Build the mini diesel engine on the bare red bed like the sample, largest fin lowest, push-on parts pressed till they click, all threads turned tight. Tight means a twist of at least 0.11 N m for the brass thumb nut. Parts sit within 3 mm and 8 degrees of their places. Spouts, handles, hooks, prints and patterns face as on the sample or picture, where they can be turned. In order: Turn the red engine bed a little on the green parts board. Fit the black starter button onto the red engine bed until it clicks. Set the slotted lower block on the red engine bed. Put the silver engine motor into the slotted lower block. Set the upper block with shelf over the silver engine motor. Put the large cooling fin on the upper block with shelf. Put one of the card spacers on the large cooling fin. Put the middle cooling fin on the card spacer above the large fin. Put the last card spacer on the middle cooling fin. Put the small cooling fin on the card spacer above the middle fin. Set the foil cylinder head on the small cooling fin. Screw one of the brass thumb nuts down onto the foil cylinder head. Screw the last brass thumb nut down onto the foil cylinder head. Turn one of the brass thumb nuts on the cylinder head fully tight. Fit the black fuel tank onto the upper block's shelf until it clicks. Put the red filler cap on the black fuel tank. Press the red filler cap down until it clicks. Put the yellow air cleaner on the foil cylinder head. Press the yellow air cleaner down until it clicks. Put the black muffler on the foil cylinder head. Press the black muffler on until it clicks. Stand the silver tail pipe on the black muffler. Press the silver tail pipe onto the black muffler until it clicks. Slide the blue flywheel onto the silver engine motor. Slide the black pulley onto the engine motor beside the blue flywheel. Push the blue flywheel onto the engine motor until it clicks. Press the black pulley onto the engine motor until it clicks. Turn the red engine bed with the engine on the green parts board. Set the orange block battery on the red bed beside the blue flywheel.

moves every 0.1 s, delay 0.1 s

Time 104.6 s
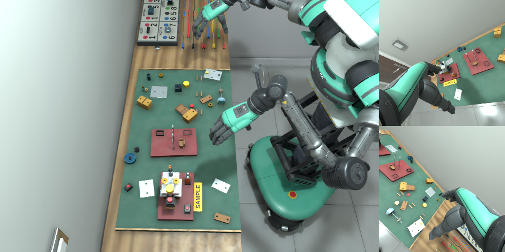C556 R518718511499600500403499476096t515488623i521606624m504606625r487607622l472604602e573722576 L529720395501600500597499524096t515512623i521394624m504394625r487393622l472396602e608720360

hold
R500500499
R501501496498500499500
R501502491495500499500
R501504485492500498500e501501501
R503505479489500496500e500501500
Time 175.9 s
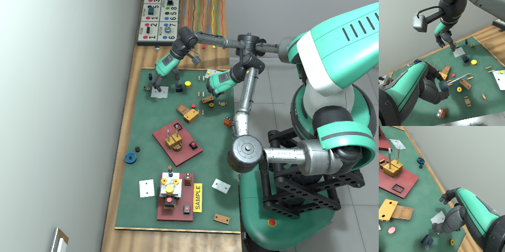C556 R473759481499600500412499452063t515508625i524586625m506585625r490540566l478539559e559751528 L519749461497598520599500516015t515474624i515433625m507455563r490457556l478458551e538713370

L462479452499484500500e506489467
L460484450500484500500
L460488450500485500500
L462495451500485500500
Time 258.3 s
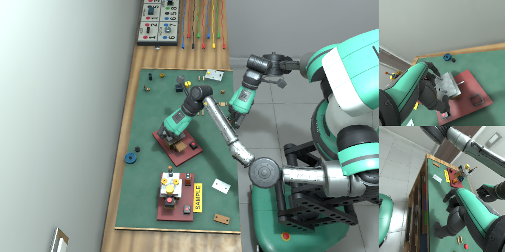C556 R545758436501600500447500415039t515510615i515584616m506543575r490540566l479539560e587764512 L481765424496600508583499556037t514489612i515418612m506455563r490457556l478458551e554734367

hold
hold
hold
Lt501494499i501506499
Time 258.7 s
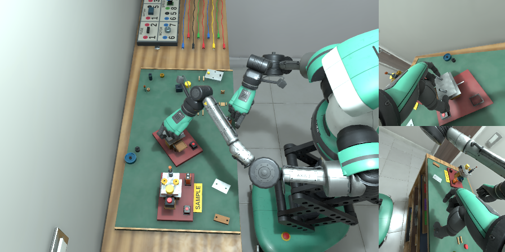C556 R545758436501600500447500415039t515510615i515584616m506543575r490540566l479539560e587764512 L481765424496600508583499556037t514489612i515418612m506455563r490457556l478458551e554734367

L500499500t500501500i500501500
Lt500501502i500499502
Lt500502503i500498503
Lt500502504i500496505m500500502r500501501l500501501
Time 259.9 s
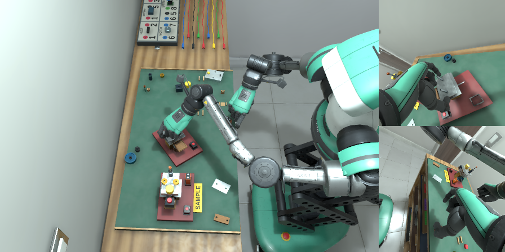C556 R545758436501600500447500415039t515510615i515584616m506543575r490540566l479539560e587764512 L481762424496600507583499556041t514491616i515415618m506456573r490459563l479461558e554733367

L500496500r500500502l500500501
Lt501500501r500500502
hold
Lr500501501
L501495500t500498499i500502500
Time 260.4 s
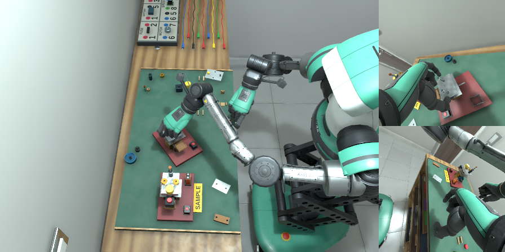C556 R545758436501600500447500415039t515510615i515584616m506543575r490540566l479539560e587764512 L481761424496600507583499556041t515491617i515415618m506456574r490459565l478461559e554733367

L501487499t500494499i500506499m500500499r500500499l500500499
L504483493500501500500t500498499i500501500m500500501r500500501l501500500
L510486483500502500500t500496500i500504499m500500499r500500499l501500499e497495477
L517490469500506500500t500493500i500508499m500500497r500500497l501500498e498495453
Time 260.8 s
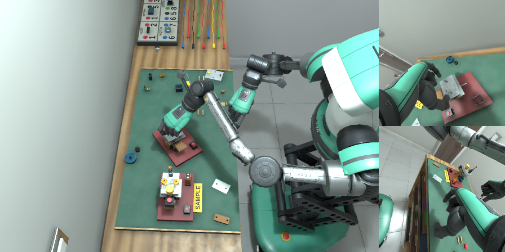C556 R545758436501600500448500415039t515510615i515584616m506543575r490540566l479539560e587764512 L483756421496600508583499555036t515488616i515418618m506456574r490460566l479461559e553731363

L525495455499512500500t501490499i501511498r500500497e503495431
L531500446499517499500t500504497i500496497m500500501r500500502l500500502e511502422
L533504442499521499500t500505500i500494500r500500502l500500502e521509421
L533505442499523499500t499508498i499491499r500500503l500500502e531511424
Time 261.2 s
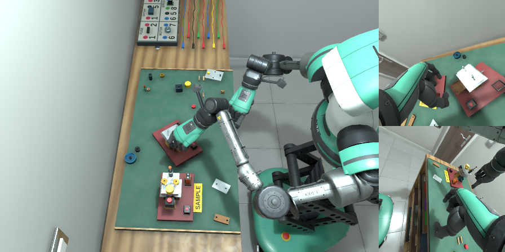C556 R545758436501600500447500415039t515510615i515584616m506543575r490540566l479539560e587765512 L494756401498600507593500536032t516486615i516420615m506456573r490460565l479461559e557732334

L534506442498523499500m500500501e540508427
L534507442498523499500e548509433
L534509442498523499500
L533512442498523499500t500501500
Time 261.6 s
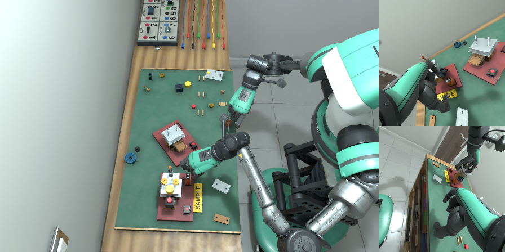C556 R545758436501600500447500415039t515510615i515584616m506543575r490540566l479539560e587764512 L508759377500600505600500505038t515489613i515417615m506456574r490460566l479461559e576735306

L532516443499523500500
L530520448499522500500
L526524455499518500500
L520528464499512500500
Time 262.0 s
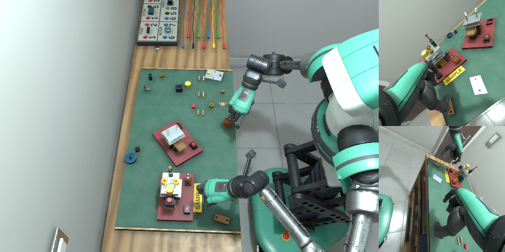C556 R546758436501600500447500415039t515510615i515584616m506543575r490540566l479539560e587764512 L520766356501600503597500475038t515490613i515417615m506456574r490460566l479461559e603729289

L514534474500507500500
L509533484
L504528492
L501518498
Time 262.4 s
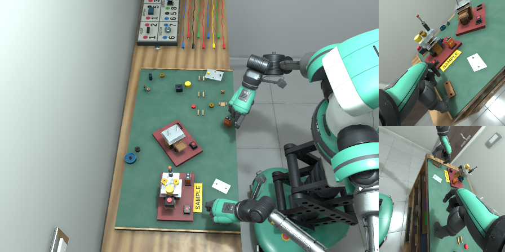C556 R545758436501600500447500415039t515510615i515584616m506543575r490540566l479539560e587764512 L525779348501600503595500469038t515490613i515417615m506456574r490460566l479461559e613725286

L500508500
L500502500
L500500500
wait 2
L500506500
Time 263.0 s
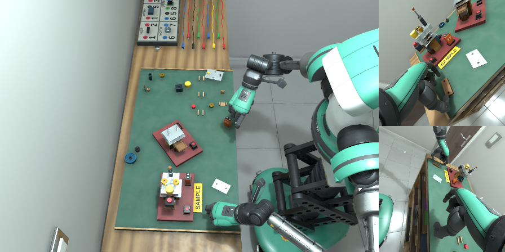C556 R545758436501600500447500415039t515510615i515584616m506543575r490540566l479539560e587764512 L525782348501600504595500469038t515490613i515417615m506456574r490460566l479461559e613726286

L499512499499500499500
L499515499
L499513499
L500508500
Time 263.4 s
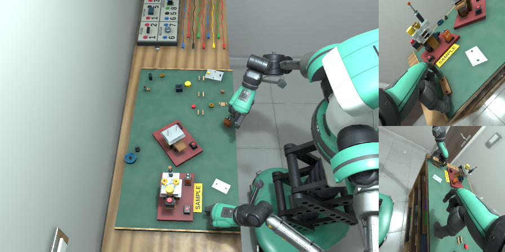C556 R545758436501600500447500415039t515510615i515584616m506543575r490540566l479539560e587764512 L524786348502600503595499469038t515490613i515417615m506456574r490460566l479461559e612727286

L501503501
hold
hold
L500505500t501497497i501503496
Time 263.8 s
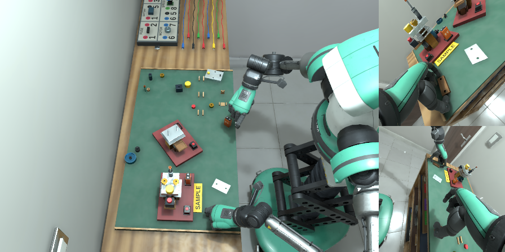C556 R546758436501600500447500415039t515510615i515584616m506543575r490540566l479539560e587764512 L524787348502600503595499469038t515489613i515417615m506456574r490460566l479461559e612727286

L500508500t501495494i501505493
Lt501494494i501505494
Lt501495496i500505497
Lt501498500i500501500
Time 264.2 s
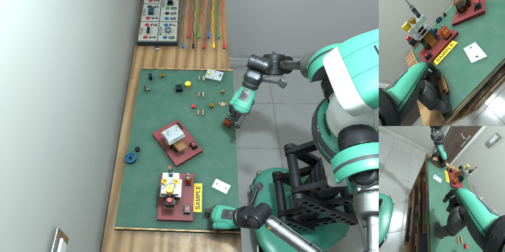C556 R546758436501600500447500415039t515510615i515584616m506543575r490540566l479539560e587764512 L525789348502600502595499469031t515485607i516421608m506456574r490460566l479461559e612728286

Lt500496500i500504500m500500498r500500498l500500499
L500501500t500493500i501507500m500500497r500500497l500500497
Lt500492500i501509499m500500497l501500497
Lt500492499i501509498m500500497r500500497
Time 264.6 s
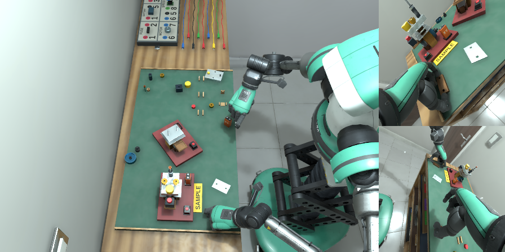C556 R546758436501600500447500415039t515510615i515584616m506543575r490540566l479539560e587764512 L524789348502600503595499469031t516484608i516422608m506456572r490460564l479461558e612728286

Lm500500497r500500497l501499498
L500501500t500491499m500500497l500500498
L500496500m500500497r500500497l500500498
L500489500m500500497r500500497l500500498
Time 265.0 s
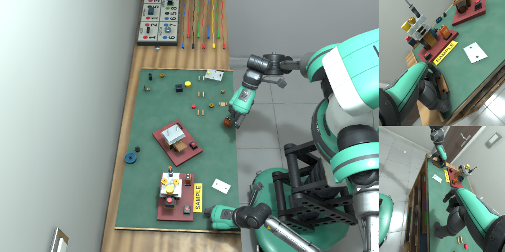C556 R546758436501600500447500415039t515510615i515584616m506543575r490540566l479539560e587764512 L524789348502600503595499469030t515484608i516423608m506456568r491460561l479461555e612728286

L499479501t501491498m500500497l500499498
L498470504m500500497r500499498l500499498
L494465511500499500500r499499498l500499498
L490464519500496500500m500499498
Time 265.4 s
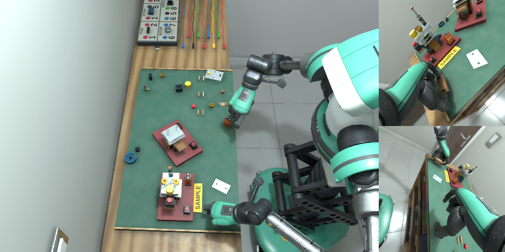C556 R546758436501600500447500415039t515510615i515584616m506543575r490540566l479539560e587764512 L523778350502600503595499470030t516484608i516422608m506456564r490460558l479459552e611727287

L484466529500490500500e462513512
L478468538500485500500i501509498r500499499l500499499e448518520
L474471546500482500500e436519532
L472475550500480500500
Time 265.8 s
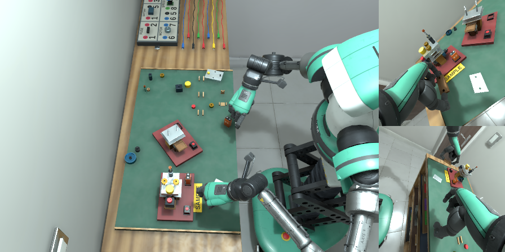C556 R545758436501600500447501415039t515510615i515584616m506543575r490540566l479539560e587765512 L515765364502600503599499488030t516484608i516422608m506455563r490459557l478458551e591734295

L471479553500479500500r500498499
L471482554500479500500
L470484554500479501500
L470486554499479501500
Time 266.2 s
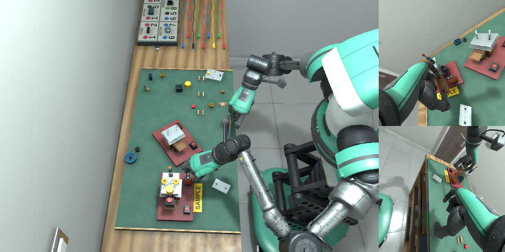C556 R545758436501600500447501415039t515510615i515584616m506543575r490540566l479539560e587764512 L502757386501600504598499518030t516484608i516422608m506455563r490457556l478458551e566736318

L470488555500479501500e463485570
L470489555500479500500e471481573
L470490554500480500500e479476574
L472493553500483501500e488472572
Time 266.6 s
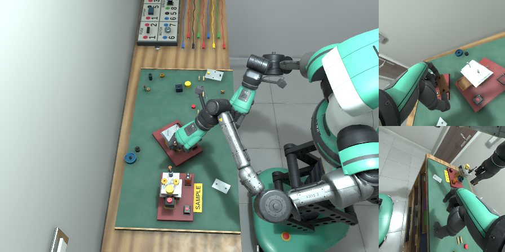C556 R545758436501600500447501415039t515510615i515584616m506543575r490540566l479539560e587764512 L490752408500600503589498546030t516484608i516422608m506455563r490457556l478458551e553728348

L475497545500488501500e496476562
L480501535500494501500
L488509520
L494511508
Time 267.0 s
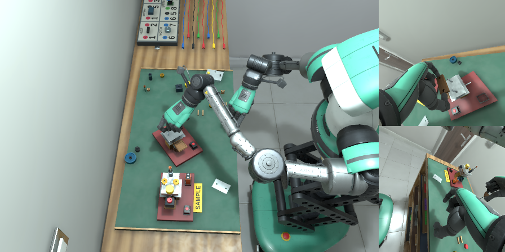C556 R545758436501600500447500415039t515510615i515584616m506543575r490540566l479539560e587765512 L482752423499600502583499556030t516484608i516422608m506455563r490457556l478458551e553722369

L497510501
hold
hold
hold
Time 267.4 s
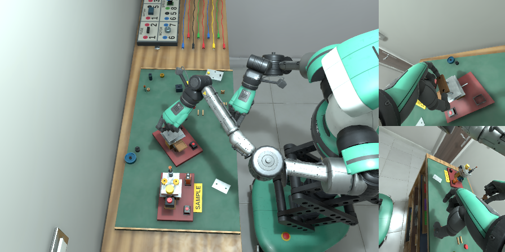C556 R545758436501600500448500415039t515510615i515584616m506543575r490540566l479539560e587765512 L481755424499600502583500556030t516484608i516422608m506455563r490457556l478458551e553723369

hold
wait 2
L501502500
L501504500499500500500
L500506499
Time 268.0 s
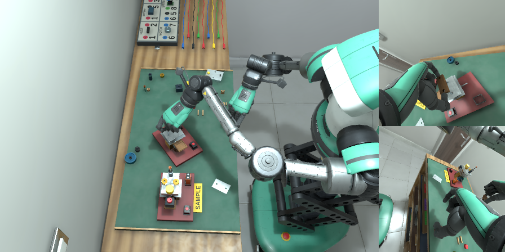C556 R545758436501600500447500415039t515510615i515584616m506543575r490540566l479539560e587765512 L481756424499600502583500556030t516484608i516422608m506455563r490457556l478458551e553723369

L500506500
L500505500
L501505500t499492499
L501505500
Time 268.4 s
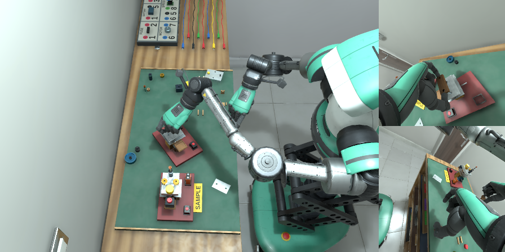C556 R545758436501600500447500415039t515510615i515584616m506543575r490540566l479539560e587765512 L481758424499600502583500556030t515484608i516422608m506455563r490457556l478458551e553724369

L500505500
L500505500
L500505499
L500505499
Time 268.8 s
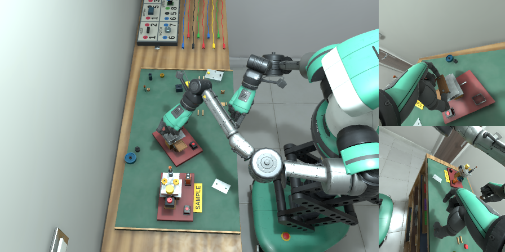C556 R545758436501600500447500415039t515510615i515584616m506543575r490540566l479539560e587765512 L481760424499600502583500556030t514484608i516422608m506455563r490457556l478458551e553726368

L500505500
L500506500
L500506500
L500505500
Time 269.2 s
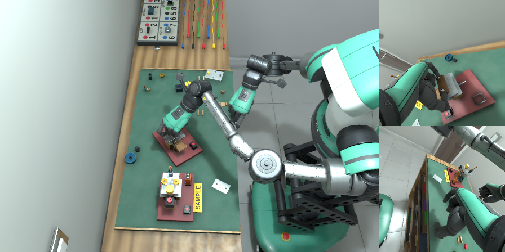C556 R545758436501600500447500415039t515510615i515584616m506543575r490540566l479539560e587765512 L481763424499600502583500556030t514484608i516422608m506455563r490457556l478458551e553727368

L501504500
L501505500
L500505499
L500505500
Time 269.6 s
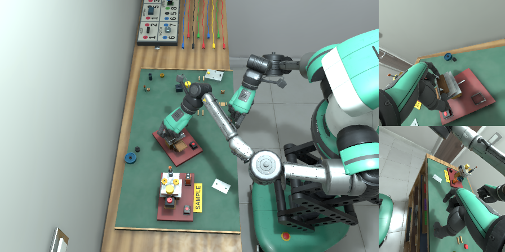C556 R545758436501600500447500415039t515510615i515584616m506543575r490540566l479539560e587765512 L481765424499600502583500556030t514484608i516422608m506455563r490457556l478458551e553728368

L500504500
L500503500t502491499
hold
hold
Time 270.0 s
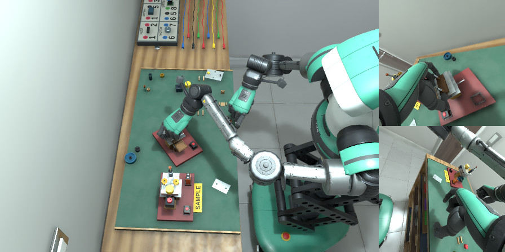C556 R546758436501600500447500415039t515510615i515584616m506543575r490540566l479539560e587765512 L481766424499600502583500556030t515484608i516422608m506455563r490457556l478458551e553729368

Lt501493499i501508498
Lt500497499i500503499
L500500500t500500501i500500501
Lt499501502i499499502
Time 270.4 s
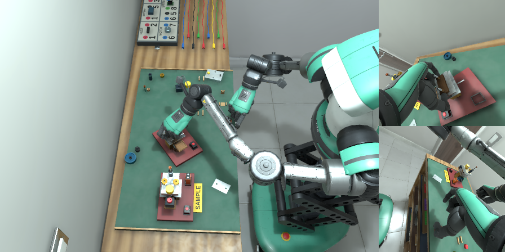C556 R546758436501600500447500415039t515510615i515584616m506543575r490540566l479539560e587765512 L481766423499600502583500556031t515484608i516421608m506455563r490457556l478458551e553729368

Lt499502504i499499504
Lt500503505i500498505
Lt500503505i500497506
Lt500503504i500496505
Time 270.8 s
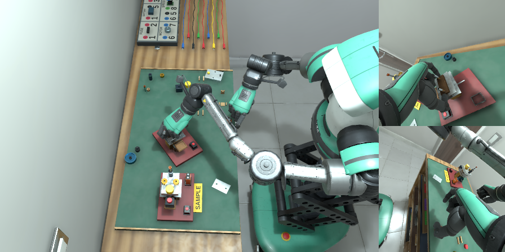C556 R546758436501600500447500415039t515510615i515584616m506543575r490540566l479539560e587765512 L481765424498600502583500556034t514486612i515420613m506455563r490457556l478458551e553728368

Lt499503504i500496505
Lt499505504
hold
L500505500t500504502
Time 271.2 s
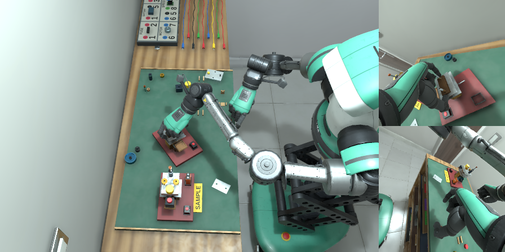C556 R546758436501600500447500415039t515510615i515584616m506543575r490540566l479539560e587765512 L481764423499600502583500556038t513488615i515415618m506455563r490457556l478458551e553728368

L500503500t500503501i500501500
L500496500i500502499
L500492500t501497499
L501493500i500503498
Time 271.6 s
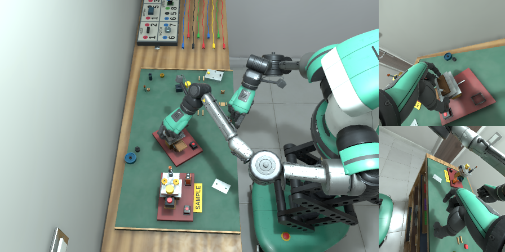C556 R545758436501600500447500415039t515510615i515584616m506543575r490540566l479539560e587765512 L481764423499600502583500556041t513491616i515415618m506455563r490457556l478458551e553728368

hold
Li500500499m500501505r500502504l500502504
Lt501501500m500502507r500501504l500501503
L500499500m500502508r500502507l501502506
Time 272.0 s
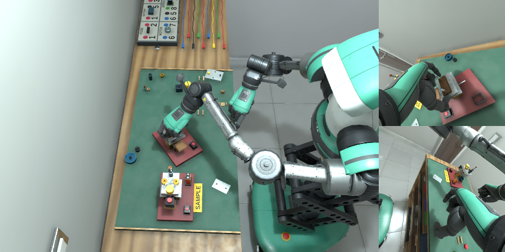C556 R545758436501600500447500415039t515510615i515584616m506543575r490540566l479539560e587765512 L481763423499600502583500556038t514490615i515417616m506457567r490459559l478460553e553727368

L500493500i500499500m500500506
L501486499m500499504r500500504l500500503
L506485494r500500502l500500502
L513489487500502500500r500500502l500500502e498498477
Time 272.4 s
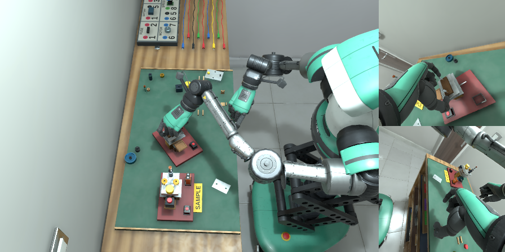C556 R545758436501600500447500415039t515510615i515584616m506543575r490540566l479539560e587765512 L482759423499600501583500556039t515490615i515416616m506457573r490459564l478460558e553726367

L521497478500510500500m500500501e499505455
L529504470500518499500r500500501
L534510465499525499500
L536512464499528499500
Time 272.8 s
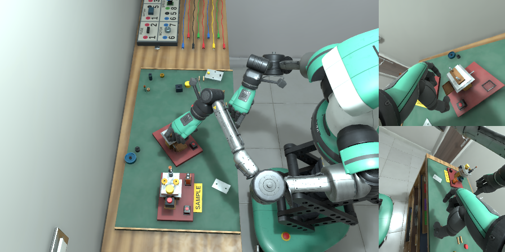C556 R545758436501600500447500415039t515510615i515584616m506543575r490540566l479539560e587764512 L493760412499600501593500536039t515490615i515416616m506457574r490459565l478461559e554730345

L536514465499529499500
L535515465499530499500
L535515465499530499500
L535516465500530499500e540504442
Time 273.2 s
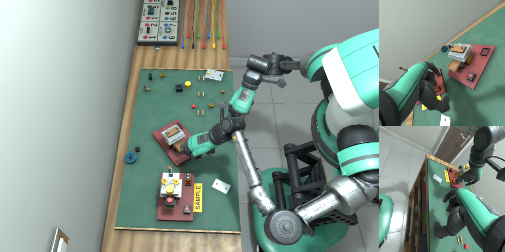C556 R545758436501600500447500415039t515510615i515584616m506543575r490540566l479539560e587764512 L507766397500600500600500496039t515490615i515416616m506457574r490459565l478461559e565736319

L534518466500529499500e545500446
L533519466499529500500
L531521470499523500500
L527523474500515499500
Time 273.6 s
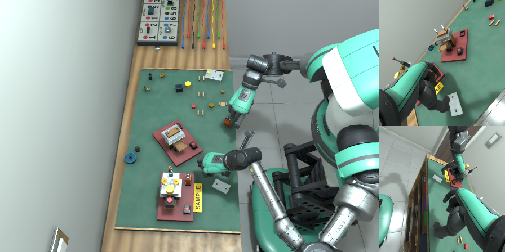C556 R545758436501600500447500415039t515510615i515584616m506543575r490540566l479539560e587764512 L521773384500600499591500458039t515490615i515416616m506457574r490459565l479461559e584735300

L517522483500508499500
L507519492
L501512498
hold
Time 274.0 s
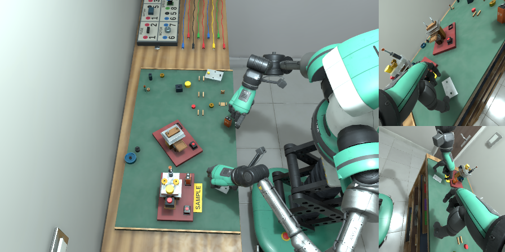C556 R545758436501600500447500415039t515510615i515584616m506543575r490540566l479539560e587764512 L526781380500600500588499452039t515490615i515416616m506457574r490459565l479461559e591736295

hold
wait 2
L500507500
L500514500
L500517500
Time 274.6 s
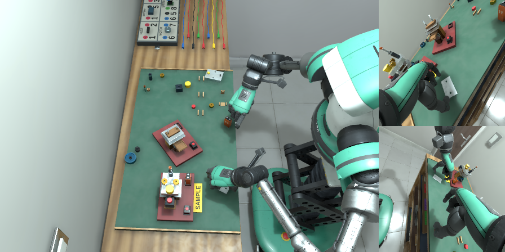C556 R545758436501600500447500415039t515510615i515584616m506543575r490540566l479539560e587764512 L526783379501600499588499452039t515490615i515416616m506457574r490459565l479461559e591736295

L500515499
L500509500
hold
hold
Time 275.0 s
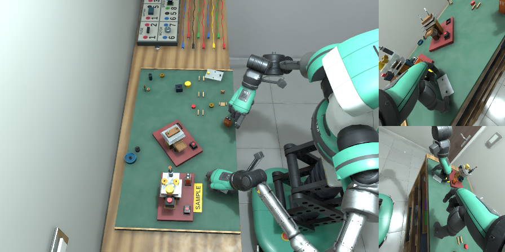C556 R546758436501600500448500415039t515510615i515584616m506543575r490540566l479539560e587764512 L525787379501600499588499452039t514490615i515416616m506457574r490459565l479461559e591738295

L500503500t501500500
Lt501498496i500503496
L500506500501500500500t501495493i500505493
L500507500t502495493i501505493
L500505500t501495495i501504495
